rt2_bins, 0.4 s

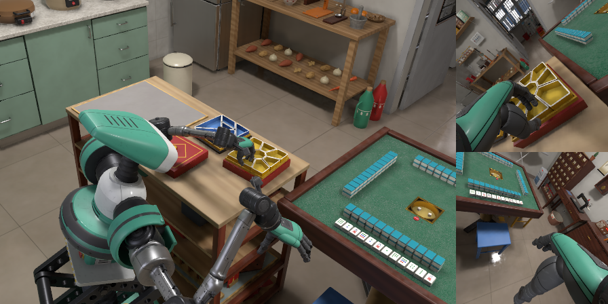R 406 -453 257, -3 4 -100, 93 -36 -4, 96, tips 15 -12 123, 21 106 124, 4 106 125, -13 107 122, -28 104 102. L 616 145 83, 17 9 -98, -91 -37 -19, 23, tips 15 -28 124, 24 -66 125, 6 -66 125, -10 -41 64, -22 -40 56. Base. Camera -144 -1143 1194, 38 72 -58, 90 -43 6

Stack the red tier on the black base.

0 188 152 117 171 171 92 0 128 128 128 128 128 128 128 128 128 128 128 128 128 128 128 135 92 179 93 168 159 96 128 138 128 128 118 128 128 119 128 128 129 130 128 128 129 128 128 128
